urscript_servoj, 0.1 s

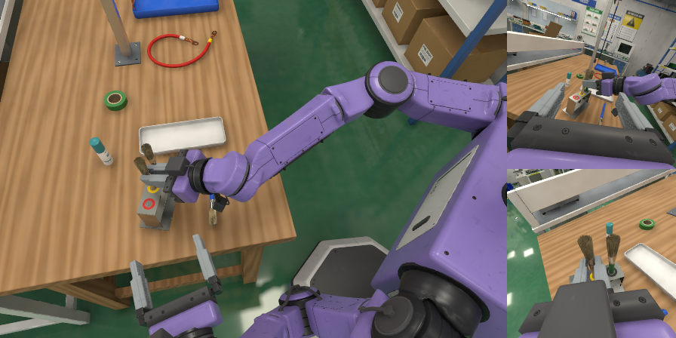R joints 98 -23 78 55 -123 -61 96, 605 286 147, 82 37 -42, 41 -91 0, 14. L joints 23 0 -124 135 23 133 -77, 429 384 224, 87 -48 -7, -47 -87 12, 94. Torso joints 590. Camera 255 409 750, 28 -40 -87, -78 -63 3
servoj([1.7093, -0.3966, 1.3607, 0.9570, -2.1482, -1.0560, 1.6768]) # right
rq_move(217) # right
servoj([0.3944, 0.0005, -2.1664, 2.3542, 0.3968, 2.3127, -1.3492]) # left
rq_move(0) # left
set_torso([0.590])

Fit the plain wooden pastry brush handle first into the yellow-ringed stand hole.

servoj([1.6973, -0.3970, 1.3494, 0.9578, -2.1660, -1.0497, 1.6905]) # right
rq_move(254) # right
